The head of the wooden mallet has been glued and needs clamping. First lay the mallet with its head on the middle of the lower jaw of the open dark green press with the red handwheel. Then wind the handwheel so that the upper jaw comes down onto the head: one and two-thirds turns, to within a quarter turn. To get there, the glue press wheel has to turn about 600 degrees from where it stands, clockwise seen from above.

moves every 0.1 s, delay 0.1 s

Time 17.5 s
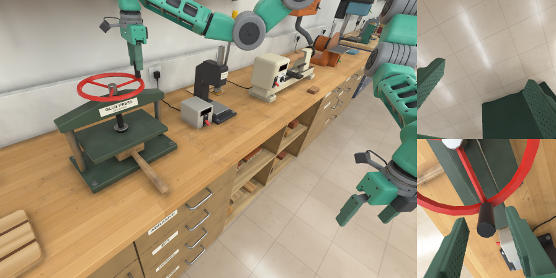C538 R439572431499600499441500581047e531533428 L600611316500600500599500511104e635542403

R500511500
hold
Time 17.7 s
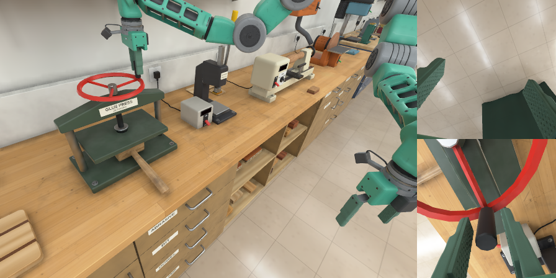C538 R439578431499600499441500581036e532535428 L600611316500600500599500511104e635542403

hold
R500500500500500500464
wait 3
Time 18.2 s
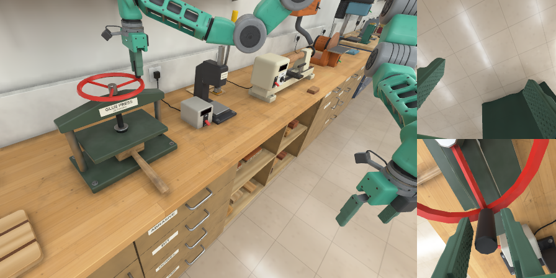C538 R439578431498600499441500581036e532535428 L600611316500600500599500511104e635542403

hold
hold
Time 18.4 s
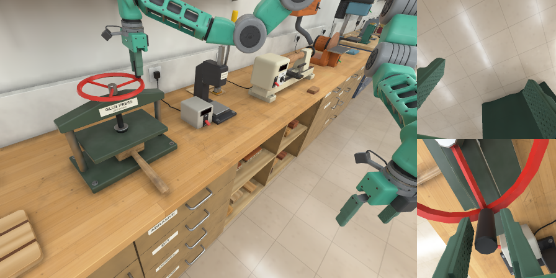C538 R439578431498600499441500581032e532535428 L600611316500600500599500511104e635542403

hold
hold
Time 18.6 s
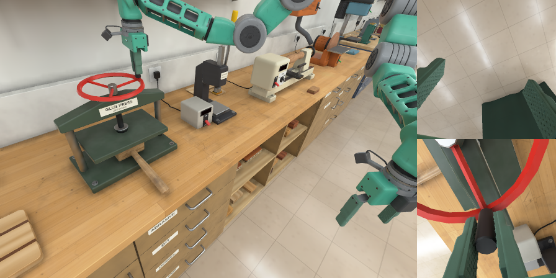C538 R439578431498600499441500581020e532535428 L600611316500600500599500511104e635542403

hold
hold
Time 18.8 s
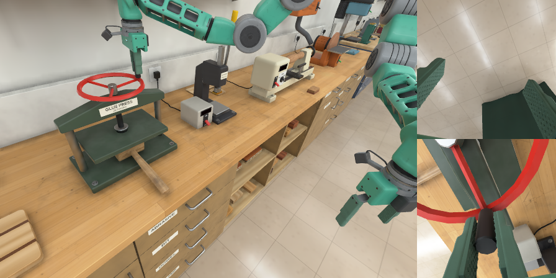C538 R439578431498600499441500581020e532535428 L600611316500600500599500511104e635542403

hold
hold
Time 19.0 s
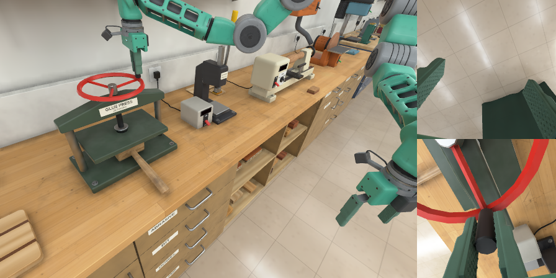C538 R439578431498600499441500581020e532535428 L600611316500600500599500511104e635542403

R505500494499508501500
R510500487499517502500
